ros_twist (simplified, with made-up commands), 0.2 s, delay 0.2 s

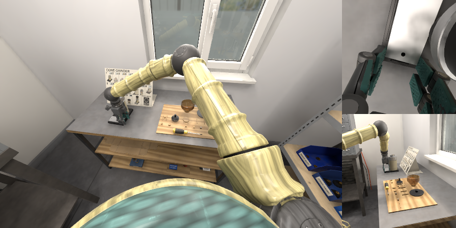R 777 167 40, 2 -3 -100, 89 -45 3, 49. Camera 129 -21 665, 69 -18 -70, -26 -97 0

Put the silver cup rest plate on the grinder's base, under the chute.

twist: {linear: {x: 0.000, y: -0.001, z: 0.000}, angular: {x: 0.02, y: 0.06, z: 0.00}}
gripper: {position: 0.042}
